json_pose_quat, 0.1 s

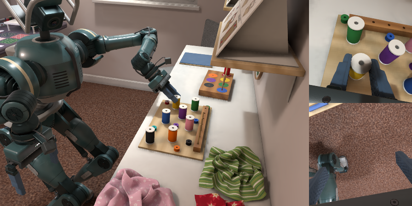R 336 -423 59, 0 0 -100, 0 -100 0, 110. L 545 124 62, 76 2 -64, 3 -100 0, 29. Base. Camera 793 -769 571, -31 81 -50, 93 37 3
{"right": {"position": [0.336, -0.423, 0.059], "rotation": [0.000, 1.000, -0.001, 0.000], "gripper": 0.110}, "left": {"position": [0.545, 0.124, 0.062], "rotation": [0.004, -0.907, -0.012, -0.421], "gripper": 0.029}, "base": [0.000, 0.000, 0.000]}

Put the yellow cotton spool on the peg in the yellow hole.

{"right": {"position": [0.336, -0.423, 0.060]}, "left": {"position": [0.551, 0.139, 0.086], "rotation": [0.004, -0.907, -0.013, -0.422], "gripper": 0.025}}
